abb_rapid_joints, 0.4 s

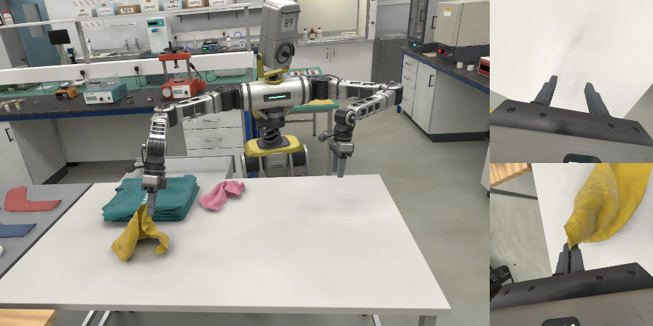R joints 91 59 -94 62 77 -66 101, 585 -522 971, 37 -22 -90, -92 5 -39, 2. L joints 90 50 -94 113 85 -75 -27, 434 155 945, 13 -16 -98, -99 0 -13, 53. Torso joints 418. Base. Camera 1591 -285 1571, -90 7 -42, 12 99 -8
T_ROB_R: MoveAbsJ [91.0,59.5,-94.4,61.9,77.4,-65.8,101.1], vmax, fine, tool0;
T_ROB_R: g_MoveTo 2.2;
T_ROB_L: MoveAbsJ [89.6,49.6,-93.8,112.6,85.5,-74.6,-27.3], vmax, fine, tool0;
T_ROB_L: g_MoveTo 53.0;
Set_torso [417.6];
Set_base [0.0,0.0,0.0];

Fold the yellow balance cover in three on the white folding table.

T_ROB_R: MoveAbsJ [96.2,57.4,-93.2,67.9,75.4,-75.4,103.1], vmax, fine, tool0;
T_ROB_R: g_MoveTo 5.5;
T_ROB_L: MoveAbsJ [87.8,52.7,-91.4,113.3,89.7,-71.1,-26.1], vmax, fine, tool0;
T_ROB_L: g_MoveTo 59.0;
Set_base [-0.1,0.1,0.0];
